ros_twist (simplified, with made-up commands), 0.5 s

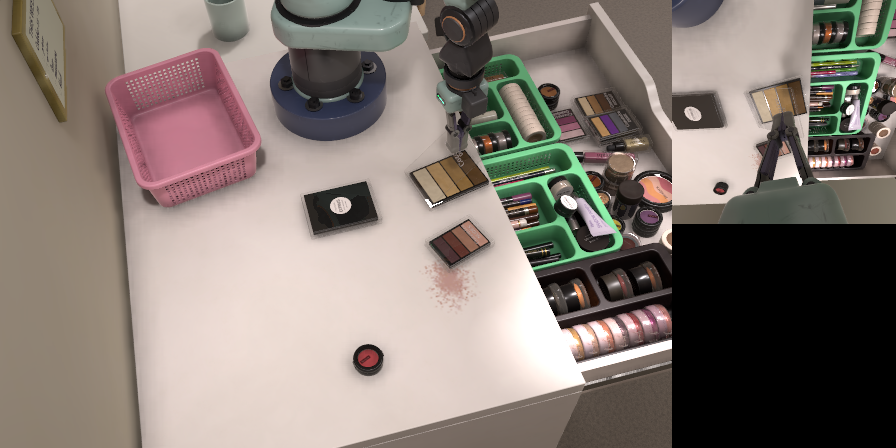R 137 193 79, -5 -1 -100, -55 83 2, 0. Camera 791 193 799, -57 -15 -81, -15 99 -8

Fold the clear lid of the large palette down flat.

twist: {linear: {x: -0.020, y: 0.029, z: -0.082}, angular: {x: 0.03, y: -0.07, z: 0.00}}
gripper: {position: 0.000}
